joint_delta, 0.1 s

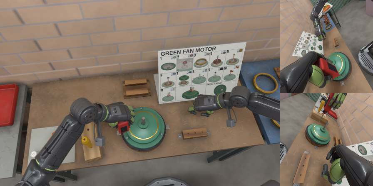R joints 78 54 -89 108 92 -49 -20, 448 -134 915, -1 0 -100, 35 94 0, 7, tips 18 31 106, 18 63 108, 7 43 74, -9 40 66, -21 39 60. L joints 60 62 -47 113 101 -78 -30, 411 207 1019, 1 1 -100, -24 97 1, 35, tips 15 -22 124, 24 -71 126, 4 -73 126, -12 -88 122, -28 -87 109. Torso joints 431. Base. Camera 139 171 1799, 45 -6 -89, -13 -99 0

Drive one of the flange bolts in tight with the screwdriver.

R500501500500500500500501t500500500i500501500m500500500r500500499l499500500 L493502500500499505494485t506453478i496530489m500518493r500500500l500500500 B500500500
